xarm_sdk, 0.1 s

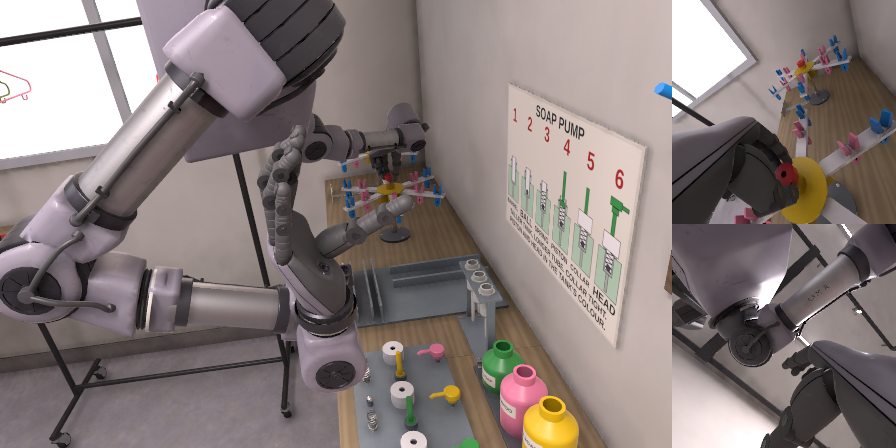R 70 -301 593, 60 -28 75, -75 12 65, 96, tips 15 -12 123, 26 105 124, 5 106 125, -16 106 122, -40 102 103. L 414 620 209, 0 0 -100, 30 -95 0, 24, tips 14 -27 124, 22 -66 126, 5 -66 125, -12 -43 55, -28 -40 51. Base. Camera -25 -702 747, 17 88 -44, 96 -25 -14
right.set_servo_cartesian([70.2, -301.3, 592.6, 41.1, -8.0, 73.8])
right.set_gripper_position(850)
right.move_thumb(15.0, -12.1, 123.1)
right.move_index(25.9, 105.5, 124.4)
right.move_middle(5.0, 106.4, 125.3)
right.move_ring(-16.1, 106.2, 121.7)
right.move_little(-39.7, 102.0, 103.2)
left.set_servo_cartesian([414.0, 620.0, 208.9, -179.8, 0.1, 17.4])
left.set_gripper_position(209)
left.move_thumb(14.5, -27.4, 124.1)
left.move_index(22.1, -65.7, 125.7)
left.move_middle(5.0, -66.3, 125.1)
left.move_ring(-11.8, -43.4, 55.4)
left.move_little(-27.7, -39.9, 51.0)
base.move(0.0, 0.0, 0.0)

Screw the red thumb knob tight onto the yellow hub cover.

right.set_servo_cartesian([70.2, -301.4, 592.4, 41.1, -8.0, 73.8])
right.move_thumb(15.0, -12.0, 123.1)
right.move_index(25.9, 105.4, 124.4)
right.move_middle(5.0, 106.3, 125.3)
right.move_ring(-16.1, 106.2, 121.8)
left.set_servo_cartesian([412.1, 620.4, 208.0, -179.8, 0.1, 17.5])
left.set_gripper_position(76)
left.move_thumb(15.9, -41.0, 120.4)
left.move_index(21.1, -57.7, 123.6)
left.move_middle(5.0, -60.3, 123.2)
left.move_ring(-11.6, -43.5, 55.4)
left.move_little(-27.5, -40.0, 51.0)
base.move(0.2, 0.2, 0.0)
